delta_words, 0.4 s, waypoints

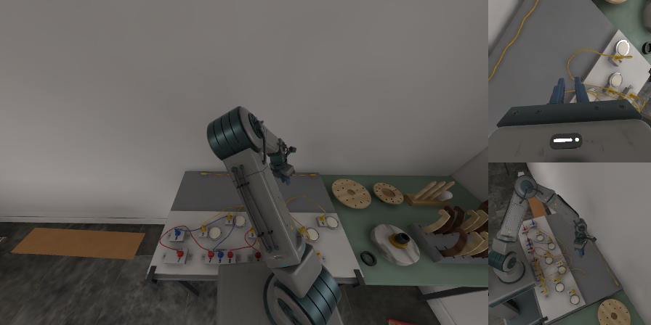R 207 626 517, 37 93 -3, 60 -26 -76, 19. Base. Camera 785, 0 69 72, 100 0 0

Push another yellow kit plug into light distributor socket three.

R right 122 down 22 away 92 tipaway 15 cw 12 tipright 12 B500500500
